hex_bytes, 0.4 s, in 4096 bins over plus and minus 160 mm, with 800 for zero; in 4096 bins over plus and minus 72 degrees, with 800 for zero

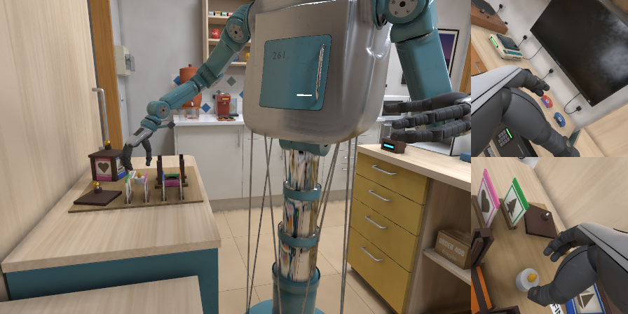R -356 293 1004, 0 100 0, -70 0 -71, 56, tips 15 11 124, 24 82 125, 7 82 125. L 255 49 446, -91 15 38, 36 -16 92, 96, tips 15 12 123, 21 -106 124, 4 -106 125. Base. Camera 375, 0 25 97, 100 -1 0

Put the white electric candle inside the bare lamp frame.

7E87F18EB7FA7FB80087C8018498007FA7DD8008007DE7FF800800800800800800000800800800800800800800800800800800800
